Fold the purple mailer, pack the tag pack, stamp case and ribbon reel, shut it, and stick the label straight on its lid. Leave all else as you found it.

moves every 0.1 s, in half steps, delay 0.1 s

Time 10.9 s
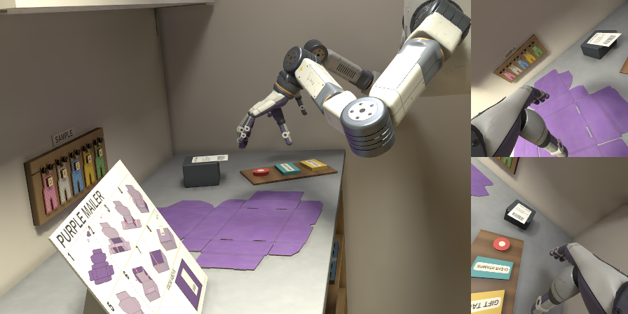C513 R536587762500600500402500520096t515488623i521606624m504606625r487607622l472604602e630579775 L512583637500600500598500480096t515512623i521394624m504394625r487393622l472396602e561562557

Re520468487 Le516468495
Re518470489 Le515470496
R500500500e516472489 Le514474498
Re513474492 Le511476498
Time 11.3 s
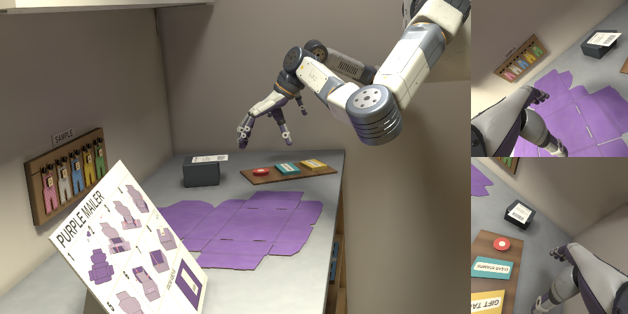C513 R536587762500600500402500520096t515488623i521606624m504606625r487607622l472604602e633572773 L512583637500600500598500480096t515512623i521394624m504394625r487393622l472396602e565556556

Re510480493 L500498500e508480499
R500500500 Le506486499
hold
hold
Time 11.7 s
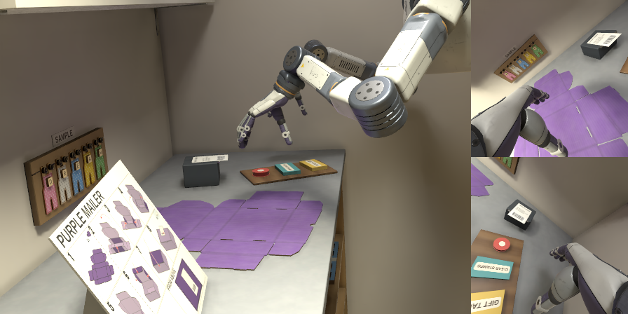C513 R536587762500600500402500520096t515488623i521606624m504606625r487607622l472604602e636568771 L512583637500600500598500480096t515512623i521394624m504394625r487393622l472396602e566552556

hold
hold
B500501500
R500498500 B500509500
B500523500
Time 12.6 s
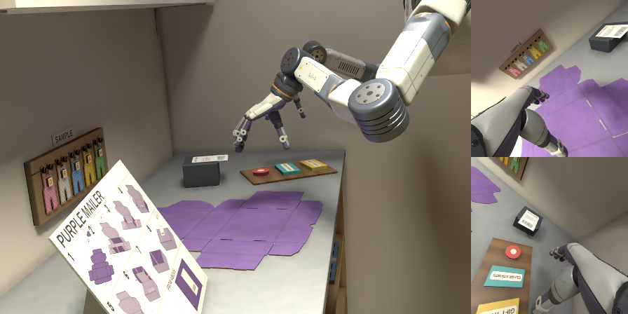C513 R532587746500600500402500520096t515488623i521606624m504606625r487607622l472604602e633568758 L509583621500600500598500480096t515512623i521394624m504394625r487393622l472396602e564552543

B500554500
B501543500
B501529500
B500513500
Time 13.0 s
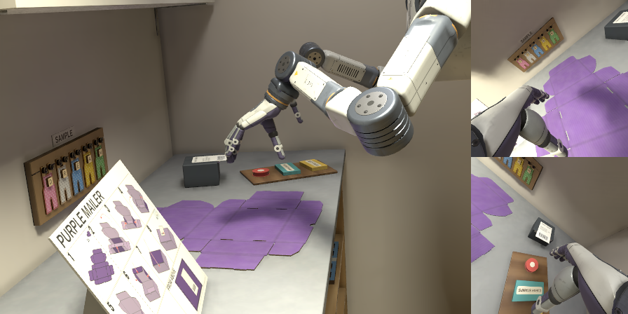C513 R528586724500600500402500520096t515488623i521606624m504606625r487607622l472604602e628568736 L504583599500600500598500480096t515512623i521394624m504394625r487393622l472396602e559552521

hold
hold
hold
hold
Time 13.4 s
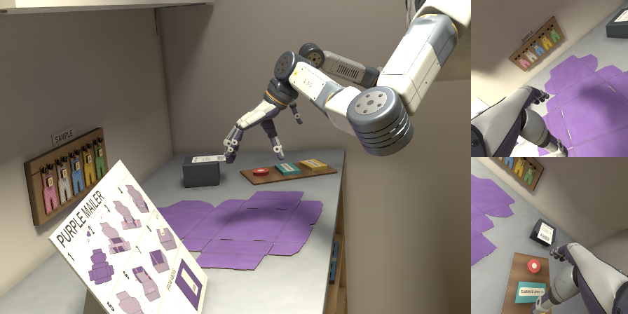C513 R528587724500600500402500520096t515488623i521606624m504606625r487607622l472604602e628568733 L504583599500600500598500480096t515512623i521394624m504394625r487393622l472396602e559552518

hold
hold
hold
hold
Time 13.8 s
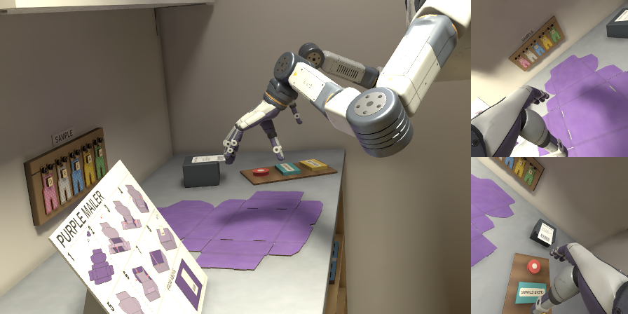C513 R528587723500600500402500520096t515488623i521606624m504606625r487607622l472604602e628568733 L504583598500600500598500480096t515512623i521394624m504394625r487393622l472396602e558552518

hold
hold
hold
Lt517491502i501493497m500497500
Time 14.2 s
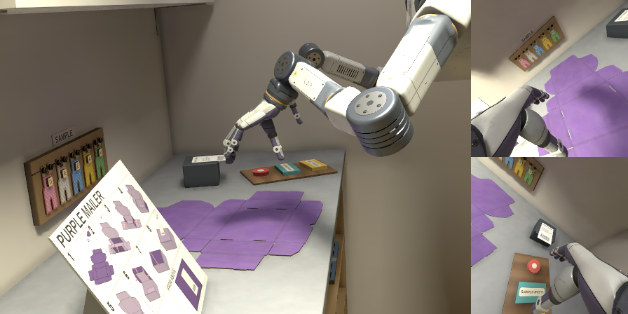C513 R528587724500600500402500520096t515488623i521606624m504606625r487607622l472604602e628568733 L504583599500600500598500480096t515512623i521394624m504394625r487393622l472396602e558552518

Lt548461497i502480490m500484497r499493498l499498499
Lt558432479i504471482m500471491r498479491l496494496
Lt535414459i505470476m500463482r497474486l492488490
Lt496424456i503482483m500472481r496474481l491486488
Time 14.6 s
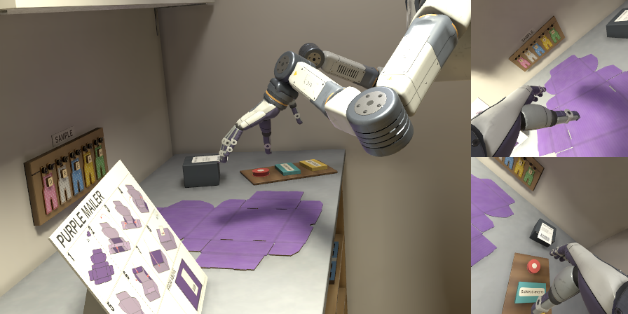C513 R528587724500600500402500520096t515488623i521606624m504606625r487607622l472604602e628568733 L504583599500600500598500480076t573460612i524370611m504369619r486378616l469392600e558552518

Lt481453471i502492491l492487487
Lt483479487i501497496m501494494r498491491
Lt491492495r499496496l498497496
Lt494497499m500499499
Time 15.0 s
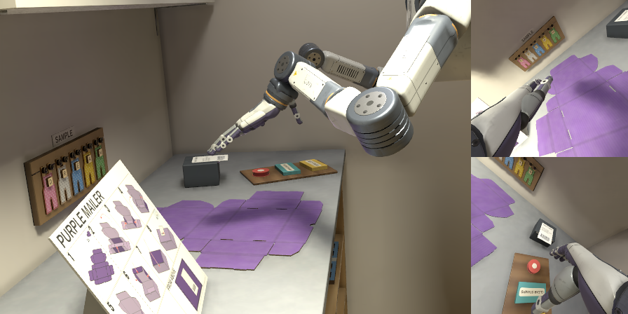C513 R528587724500600500402500520096t515488623i521606624m504606625r487607622l472604602e628568733 L504583599500600500598500480032t560398575i527357597m504347602r482357599l460378586e558552518

Rt517509502i501507497m500503500r500501500 Lt496499501r500499499l500500499
Rt548539497i502520490m500516497r499508497l499502499 Lt498500501
Rt558568479i504529482m500529491r498521491l496506496
Rt535586459i505530476m500536482r497525487l492512490
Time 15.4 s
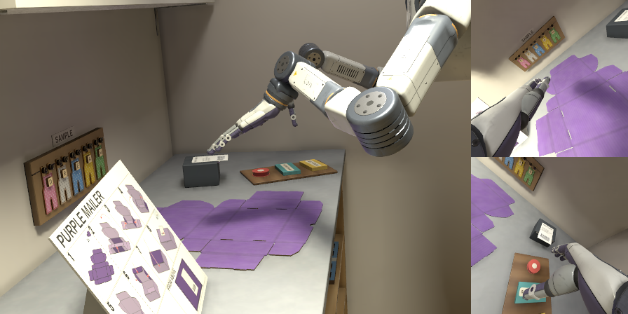C513 R528587724500600500402500520092t552511624i523619618m504618624r487612620l471606601e628568733 L504583599500600500598500480030t555396575i527356596m504347602r482355597l460378585e558552518

Rt497576456i503518483m501528481r496525482l491514488
Rt481547471m501514489r497516487l492513487
Rt482521487i501504495m500506494r498509491
Rt490508495i501504495r499504496l498503496
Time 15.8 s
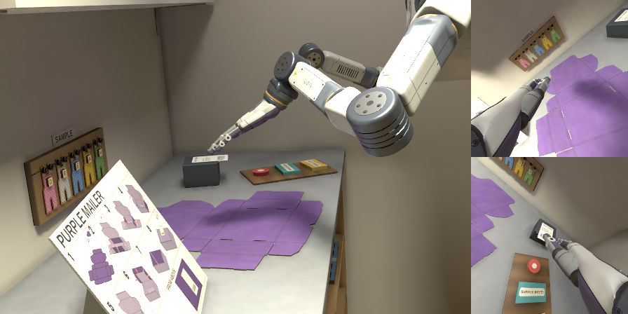C513 R528587724500600500402500520032t564599576i526640602m505651604r483643600l461621588e628568733 L504583599500600500598500480030t555396575i527356596m504347602r482355597l460378585e558552518

R499502494t494503499r500500499 L496502495500502500500
R492514457499494494500m500501499r500500499l500500499 L479518464498510496500
R485528416500486490500t498500501r500501498 L463536430494520491500
R480536390500482487500 L451546406494528488500
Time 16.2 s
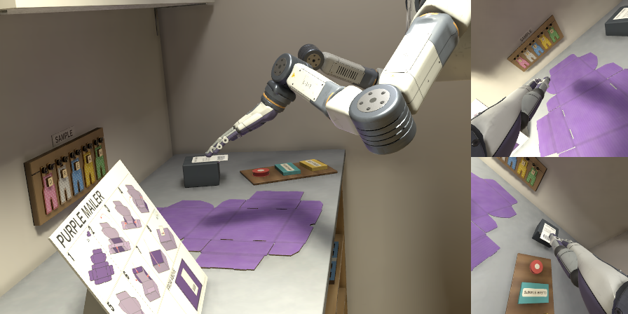C513 R527588719502600499402502517028t556604574i527641601m504653602r482643599l460622586e626569732 L502585595502600499597498476030t555396575i527356596m504347602r482355597l460378585e559551516

R480536387500484487500 L448546403497528488500
R480536387500484487500 L446546405496528489500
R482538391500482487500 L448548409494528488500
R482546394501482486500 L452554411494530488500
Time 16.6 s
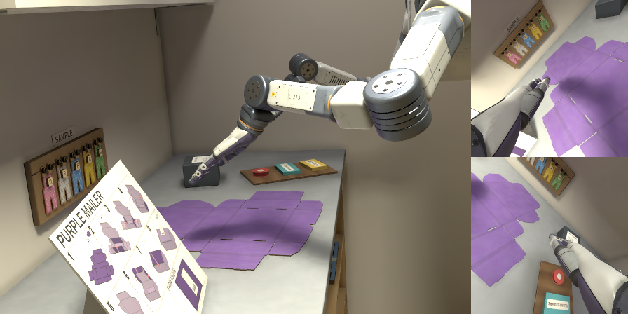C513 R523596696511599501401511506029t555604574i527641601m504654602r482645598l460622585e616573724 L492594576510599494590489458030t555396575i527356596m504347602r482355597l460378585e563543506

R483554400499482484500 L456562419494530488500
R486564422500482487500 L466572439496528489500
R490568450498484489500 L476572462494524491500
R495564476499488492500 L490564483495520494500
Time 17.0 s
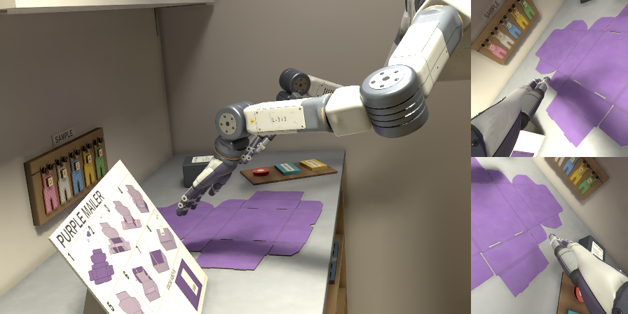C513 R521607679521598503402521493029t555604574i527641600m504654602r482645598l460622585e607577714 L484607561517598488579479442030t555396575i527356596m504347602r482355597l460378585e562541506

R499550492499492494500 L496546495495514496500
R501536498500494497500 L500534500497510498500
R500524500 L500524500500506497500
R500514500498498499500 L501514498
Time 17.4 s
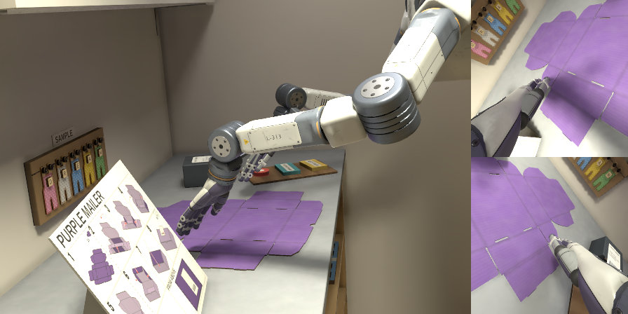C513 R521616677524597504404525488029t555604574i527641600m504654602r482645598l460622585e606578712 L484616560518597483572475435030t555396575i527356596m504347602r482355597l460378585e560545510

L500506500500502500500
hold
hold
hold
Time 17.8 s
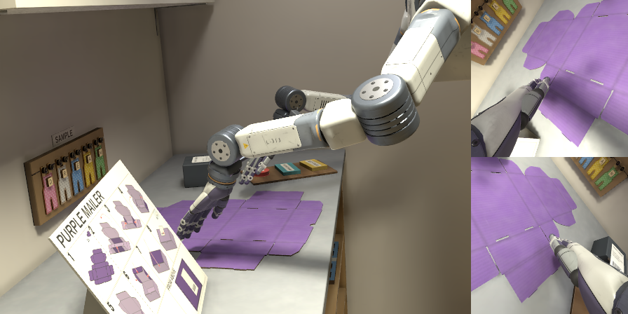C513 R521617677525597503404525487029t555604574i527641600m504654602r482645598l460622585e606578712 L483617560518597483571475434030t555396575i527356596m504347602r482355597l460378585e560545511

R500526500 L501526498
R501550498 L501550498
R501556498 L503558500
R498542499 L500542500
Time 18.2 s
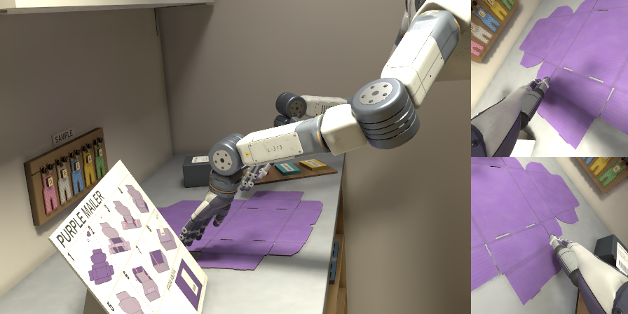C513 R521623677525597503404525487029t555604574i527641600m504654602r482645597l460622585e607578711 L484623559519597483571475434030t555396575i527356596m504347602r482355597l460378585e560547513

R500530500 L500530500
R503522500 L501522498
R502512501 L500512500
hold
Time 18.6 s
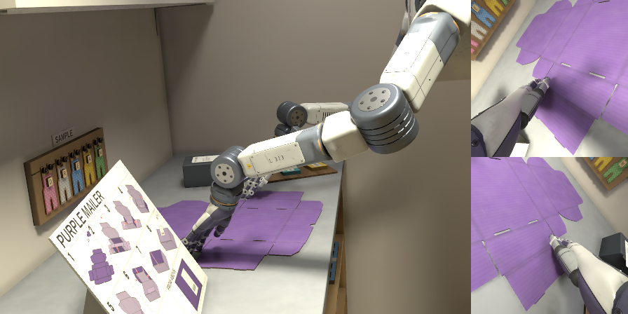C513 R521628677524597503404524487029t555604574i527641600m504655600r482645597l460622585e608579710 L484629559518597484572476434031t555396575i527356596m504345600r482355597l460378585e560550515

Rm500498502
Ri500503496 Lm501502502
Rm500498503 Lm501503503
Ri500503495m500498503
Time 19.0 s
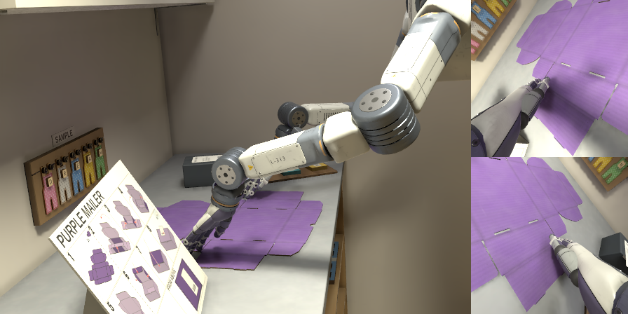C513 R521629677523597503404523487029t555604574i527641600m504655600r482645597l460622585e609579710 L484629559517597484572477434031t555396575i527356596m504345600r482355597l460378585e560550515

Ri500503495m500497503 Lm500503504
R506506492i500503494 L512506501
R520508477i500501498 L532506504m500504504
R534508475i501501498m501497504 L545508506498500496500m501504505
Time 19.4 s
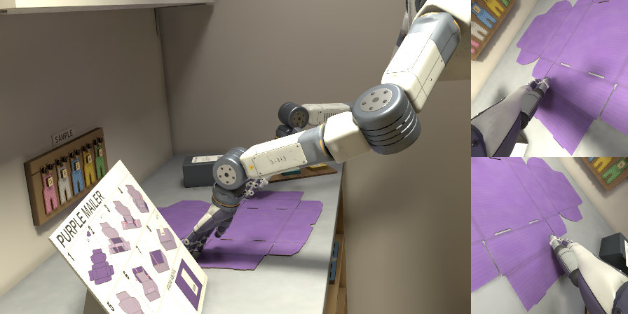C513 R521629676523597503404523487030t555604574i526643598m503655600r482645597l460622585e609579710 L485629560517597484572477434031t555396575i527356596m503345599r482355597l460378585e560550514

R537506490501498496500i501501498 L547506510498498496500m502505506e516492479
R540506510i501502497m502495506 L546506515m503506507
R543506522m502495506 L551506518
R550506527501498496500i501502496 L562506524498500496500m504506507
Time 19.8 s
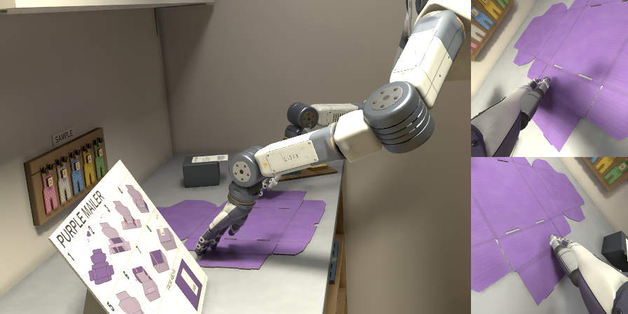C513 R528629675523597504404523487030t555604574i526642599m505656599r482645597l460622585e614581710 L493629562517597485573477435031t555396575i527356596m502345600r482355597l460378585e564549510

R557506530501496496500i501502496m501494506 L571506526496498495500m504506507
R564506531i501502495 L576506529m505507507
R568504533500498493500m500493507 L578506529m505507508
R569504534500498493500i500501497 L582506531498500493500
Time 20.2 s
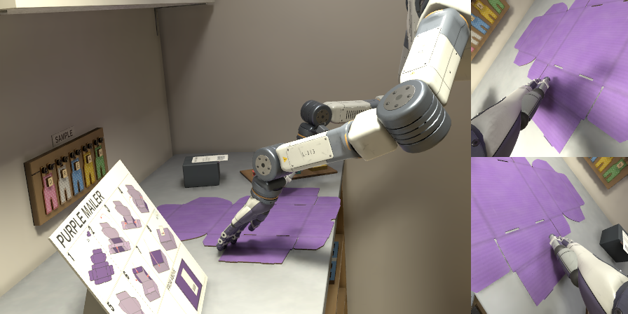C513 R539629680522597504404522485031t555604574i527643597m506655600r482645597l460622585e625579716 L506629567517597485574477437030t555396575i527356596m503346601r482355597l460378585e570548506

R568506536i499500501m499494507 L583508530m505507507
R568506536501498496500i499498504m499494507 L581508528496498495500
R565506534499498494500i499499502m498493508 L578508529m505508508
R562506531 L574506528
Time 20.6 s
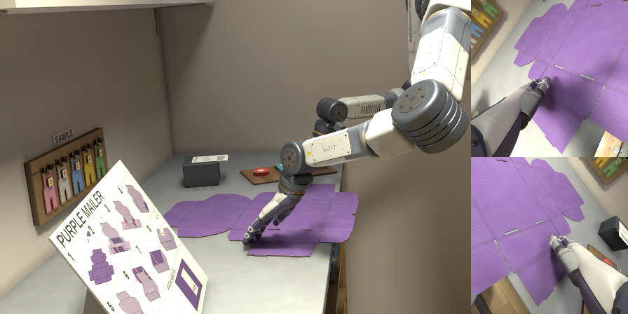C513 R551629687522597505404523483030t555604574i527643597m505655600r482645597l460622585e637575724 L520629573517597485575478438030t555396575i527356596m505346601r482355597l460378585e576548503

R556506529500498493500 L569506524498500493500m504508508
R551506526m499492508 L560506520498498493500
R542506521501498496500m499492509 L550508517m503508508
R531506516 L538508513m503508508
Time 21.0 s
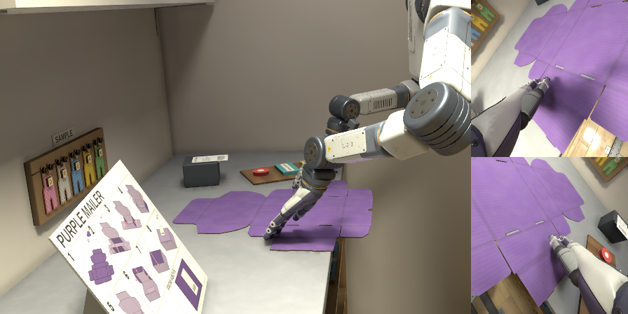C513 R561629692522597505404523482030t555604574i526643597m504654601r482645597l460622585e647569730 L532629578517597486576478439030t555396575i527356596m505347602r482355597l460378585e580549501

R517506510 Lm503507508
R506506505500500493500 Lm503508509
R503506502m500492508 Lm503508508
hold
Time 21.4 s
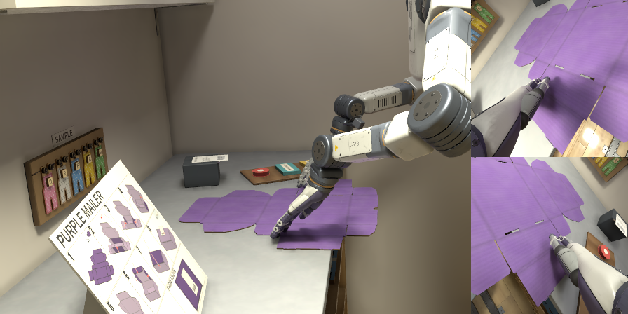C513 R564629694522597505404522481030t555604574i526643597m504654601r482645597l460622585e650566732 L535629579517598486576478439030t555396575i527356596m505347602r482355597l460378585e582550501

R504506501501502496500m500492508 L509504502496502495500m503507508
R504508498501508508500 L527484510501512498500
R505510494503514522500 L552466521508522503500
R502506494500514533500m499494507 L576470532512528507500m502506506
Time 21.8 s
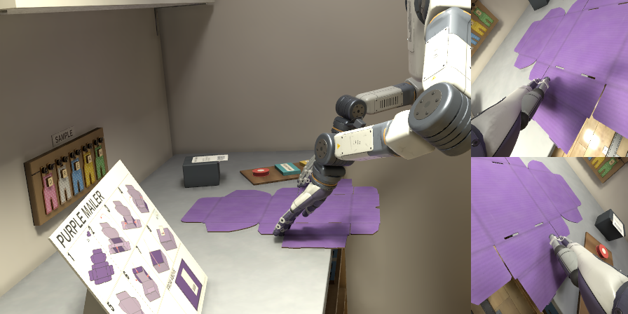C513 R563630693517598504403517484029t555604574i526643597m505651604r482645597l460622585e652566731 L538627581516598487574479436027t555396575i527356596m506352608r482355597l460378585e583550501

R497500498498512536500m499495505 L592490541511526508500m499499499
R485502504494506538500m500502498 L598506546511524508500m497496496
R473510510493500540500m500506494 L598510549513524510500m498495495
R460518520492492537500m500507493 L595508546513524510500m499496496
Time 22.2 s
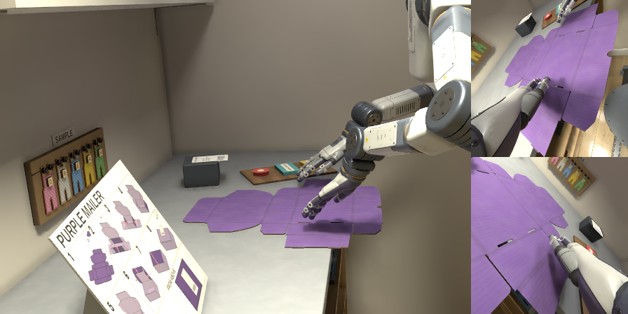C513 R561630693492600502401492490027t555604575i526643597m504648608r482645597l460622585e663566725 L556625589507599493562490422028t555396575i527356596m505351607r482355597l460378585e588548498

R450524527493482532500 L600510547513524510500m499497496
R441524536495472526500 L597512548513522510500m499497496
R436522542497464520500 L591520548511522508500m500498497
R436516545499464514500 L576532552509514504500
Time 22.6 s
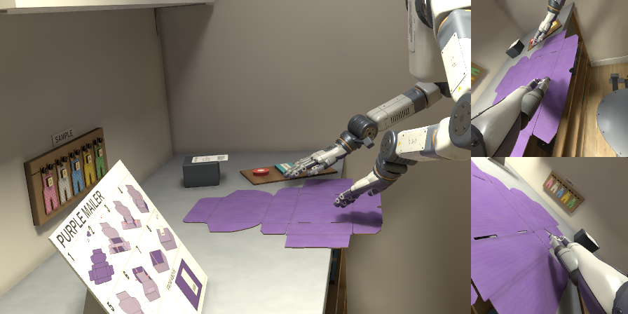C513 R550635698472596495407471477030t555604575i526643597m504653603r482645597l460622585e659564729 L575627599500600501549501413029t555396575i527356596m504349605r482355597l460378585e598553499

R441514546499466512500 L560544553e540550540
R446512539498468509500 L540546540
R447510540498468506500 L520540520500500500500
R447508538499470504500e389454532 L505534504m500499498
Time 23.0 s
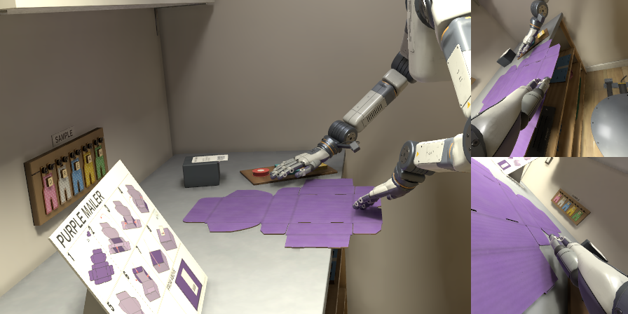C513 R538637706466593487417464457030t555604575i526643597m504653603r482645597l460622585e636553747 L585635608498600504545504411029t555396575i527356596m504349605r482355597l460378585e606561506

R441506538499468502500e392464514 L501538498m501498497
R438504536500462497500e388472499 L501542498m501498496
R434494541503460490500 L500532500m501497496
R440490537506464482500 L498516499m500498496
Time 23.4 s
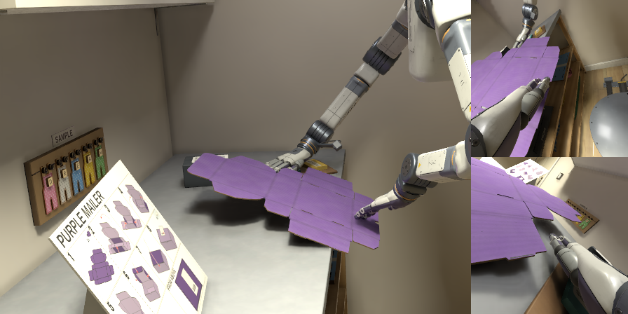C513 R526638713470593479430463439030t555604575i526643597m504653603r482645597l460622585e614545751 L586642608498600504545504411029t555396575i527356596m505348605r482355597l460378585e608564508

R443496502502476487500 Lm499497495
R447512458494490501500 Lm499497494
R450524423487498510500 Lm499497494
R450526417485500514500 Lm499497494
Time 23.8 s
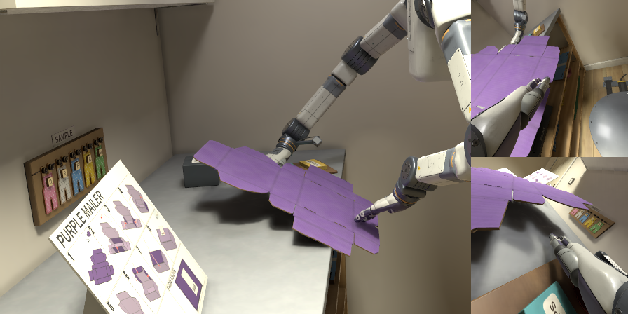C513 R516639711477594474438466429030t555604575i526643597m504653603r482645597l460622585e596543746 L586643608498600504545504411029t555396575i527356596m505348604r483355597l460378585e608564509

R449522414486500512500 L500500500500500500500m499497493
R452522411491500508500 Lm499496492
R456514409 L497492500m500499497r499501501
R461508408 L497478500m500502503
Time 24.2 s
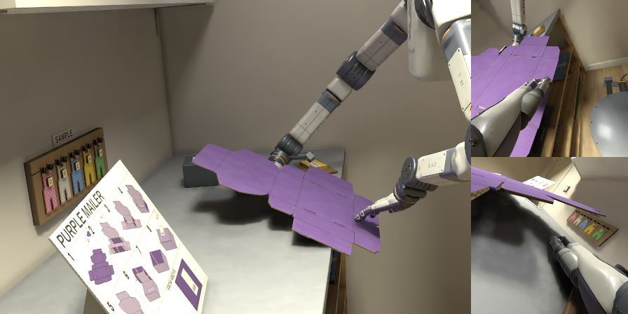C513 R506643694471590467441456432030t555604575i526643597m504653603r482645597l460622585e590553735 L586643608498600504545505411031t555396575i527356596m504345597r483355597l460378585e609564509

R475502436499500502500 L497468500m500504506
R488502469 L500466500m500502504
L497468500m500499500
R500500500 L495468504m500499500
